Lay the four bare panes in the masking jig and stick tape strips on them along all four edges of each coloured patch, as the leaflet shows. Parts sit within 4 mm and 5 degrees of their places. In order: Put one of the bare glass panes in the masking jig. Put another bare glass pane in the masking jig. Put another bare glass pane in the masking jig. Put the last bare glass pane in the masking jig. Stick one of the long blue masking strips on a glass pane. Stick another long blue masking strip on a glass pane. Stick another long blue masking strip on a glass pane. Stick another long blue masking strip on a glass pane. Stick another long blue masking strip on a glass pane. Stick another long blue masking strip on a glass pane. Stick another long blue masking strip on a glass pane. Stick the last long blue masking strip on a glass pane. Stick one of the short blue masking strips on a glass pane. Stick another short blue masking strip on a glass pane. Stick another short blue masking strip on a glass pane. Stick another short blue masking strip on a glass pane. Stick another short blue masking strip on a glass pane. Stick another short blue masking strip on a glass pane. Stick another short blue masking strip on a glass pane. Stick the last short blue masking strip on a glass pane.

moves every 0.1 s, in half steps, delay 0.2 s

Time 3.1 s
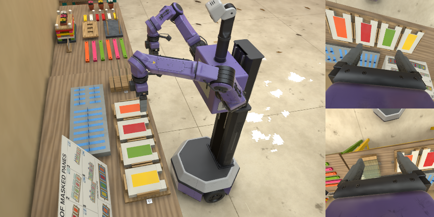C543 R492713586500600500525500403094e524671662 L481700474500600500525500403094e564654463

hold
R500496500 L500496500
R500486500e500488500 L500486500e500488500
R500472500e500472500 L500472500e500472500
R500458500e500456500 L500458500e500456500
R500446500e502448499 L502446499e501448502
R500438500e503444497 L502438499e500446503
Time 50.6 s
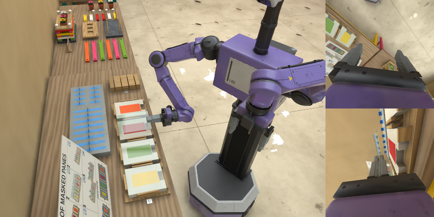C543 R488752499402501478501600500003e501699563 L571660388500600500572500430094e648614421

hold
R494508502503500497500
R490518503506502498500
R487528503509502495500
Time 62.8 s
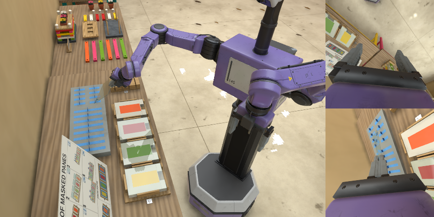C543 R440710518439569539575566499003e500667578 L571660388500600500572500430094e648614421

R545534422498500545500
R548540435497496544500
R551544448496492545500
R553548467497488544500
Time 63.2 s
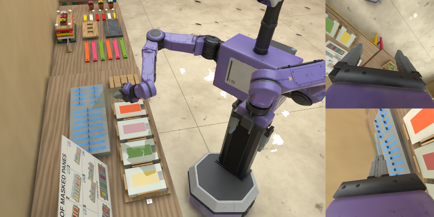C543 R449716502421547540551586498003e495669561 L571660388500600500572500430094e648614421

R554552484497484544500
R555558504496478539500
R556562524496474537500
R556566550495470532500e505544535
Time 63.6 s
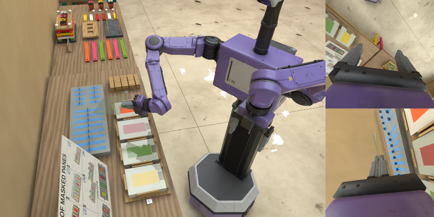C543 R458725497408525531526596500003e495673554 L571660388500600500572500430094e648614421

R556566571496468529500
R551564587495466522500
R548562596497464518500
R543558602497466513500
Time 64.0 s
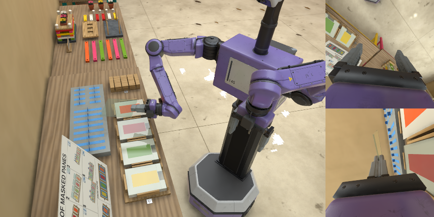C543 R468737508401508511508600501003e496680561 L571660388500600500572500430094e648614421

R541554606500466510500
R537548604499468506500
R533542600499472506500
R525532581500478503500
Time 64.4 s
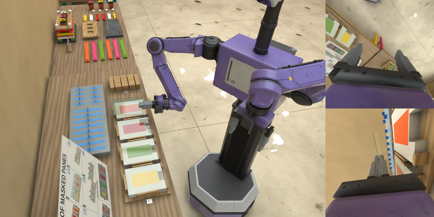C543 R476747526401502489502600501003e498680572 L571660388500600500572500430094e648614421

R517522558500484503500
R508510532
hold
hold
